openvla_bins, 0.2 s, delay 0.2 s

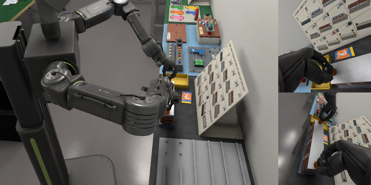R 124 62 1170, 0 79 62, 55 -52 66, 26, tips 11 20 104, 21 58 105, 5 60 106, -9 34 55, -18 33 50. L 152 -82 1348, 0 77 63, -95 21 -25, 24, tips 13 -19 105, 20 -57 106, 5 -56 105, -9 -34 55, -18 -33 50. Base. Camera 899, -1 -78 -63

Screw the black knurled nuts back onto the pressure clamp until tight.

128 128 128 128 171 162 28 128 128 128 128 128 128 127 128 129 128 128 127 128 128 127 127 128 129 128 171 165 24 128 128 128 128 129 127 128 128 128 128 128 128 128 128 127 128 128 128
